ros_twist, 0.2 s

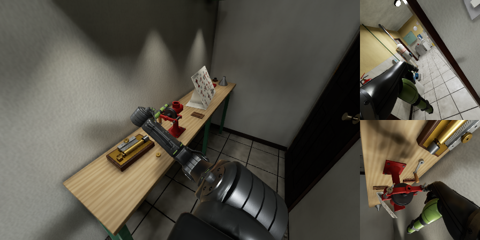R 489 -604 222, -3 -100 1, 66 -2 -75, 73, tips 15 -12 123, 10 109 122, 6 43 74, -10 40 66, -21 39 60. L 533 333 342, 46 1 -89, -89 -1 -46, 72, tips 15 13 123, 15 -106 124, 6 -43 74, -10 -40 66, -22 -39 59. Base. Head -60 34. Camera 69 -76 613, 41 -72 -56, -87 -50 0

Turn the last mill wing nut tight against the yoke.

right_twist: {linear: {x: -0.002, y: 0.002, z: -0.002}, angular: {x: 0.00, y: 0.00, z: 0.00}}
right_gripper: {position: 0.069}
right_thumb: {thumb_x: 0.000, thumb_y: 0.000, thumb_z: 0.000}
right_index: {index_x: 0.010, index_y: -0.008, index_z: 0.001}
right_middle: {middle_x: 0.000, middle_y: 0.000, middle_z: 0.000}
right_ring: {ring_x: 0.000, ring_y: 0.000, ring_z: 0.000}
right_little: {little_x: 0.000, little_y: 0.000, little_z: 0.000}
left_twist: {linear: {x: 0.000, y: 0.000, z: 0.000}, angular: {x: 0.00, y: 0.00, z: 0.00}}
left_gripper: {position: 0.072}
left_thumb: {thumb_x: 0.000, thumb_y: 0.000, thumb_z: 0.000}
left_index: {index_x: 0.000, index_y: 0.000, index_z: 0.000}
left_middle: {middle_x: 0.000, middle_y: 0.000, middle_z: 0.000}
left_ring: {ring_x: 0.000, ring_y: 0.000, ring_z: 0.000}
left_little: {little_x: 0.000, little_y: 0.000, little_z: 0.000}
cmd_vel: {linear: {x: 0.000, y: 0.000}, angular: {z: 0.00}}
head: {pan: 0.00, tilt: 0.00}
